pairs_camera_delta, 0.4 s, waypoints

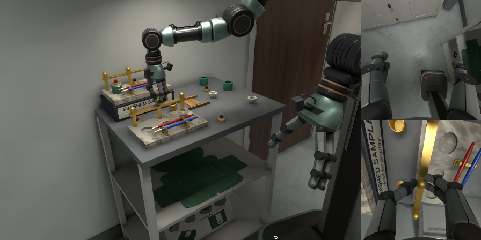R -89 -80 1092, 6 89 46, 70 29 -65, 14, tips 0 -16 145, 12 14 146, -12 16 146. L 240 85 589, -35 88 32, -29 -43 85, 126, tips 0 75 145, 12 -74 147, -12 -74 147. Base. Camera 534, -6 -88 -46

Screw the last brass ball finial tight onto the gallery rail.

R: position x=+1 y=-1 z=+0 rotation rx=+3.7 ry=+46.8 rz=+24.5 grip=-13 thumb thumb_x=+0 thumb_y=+13 thumb_z=-5 index index_x=+0 index_y=-9 index_z=-4 middle middle_x=+0 middle_y=-11 middle_z=-4 | L: position x=+0 y=+0 z=+0 | base forward=+0 left=+0 turn_left=+0.0
